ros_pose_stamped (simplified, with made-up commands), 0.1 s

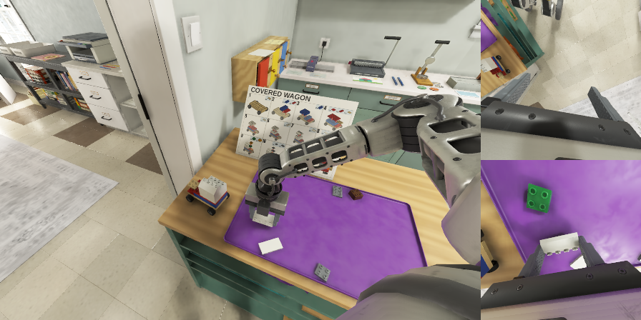R 371 -226 36, -2 1 -100, -70 -71 0, 63. L 359 291 422, 0 0 -100, 0 100 0, 110. Base. Head -24 42. Camera 116 -34 559, 68 -30 -67, -41 -91 0
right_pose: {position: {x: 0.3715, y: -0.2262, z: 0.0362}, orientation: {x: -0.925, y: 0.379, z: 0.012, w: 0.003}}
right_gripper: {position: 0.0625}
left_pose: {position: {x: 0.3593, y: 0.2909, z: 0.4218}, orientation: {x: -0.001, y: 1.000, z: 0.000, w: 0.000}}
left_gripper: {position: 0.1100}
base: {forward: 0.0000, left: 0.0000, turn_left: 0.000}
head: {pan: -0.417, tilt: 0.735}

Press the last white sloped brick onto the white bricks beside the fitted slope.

right_pose: {position: {x: 0.3723, y: -0.2272, z: 0.0358}, orientation: {x: -0.921, y: 0.377, z: 0.090, w: 0.036}}
right_gripper: {position: 0.0526}
left_pose: {position: {x: 0.3591, y: 0.2909, z: 0.4221}, orientation: {x: -0.001, y: 1.000, z: 0.000, w: 0.000}}
base: {forward: 0.0001, left: 0.0000, turn_left: 0.000}
